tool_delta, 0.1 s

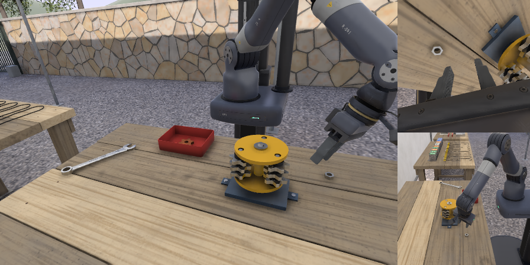R 276 319 453, -40 90 15, -77 -25 -59, 40. Base. Camera 1210, -3 46 89, 100 7 0

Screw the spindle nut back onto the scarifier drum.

R511483503517522491500 B500500500
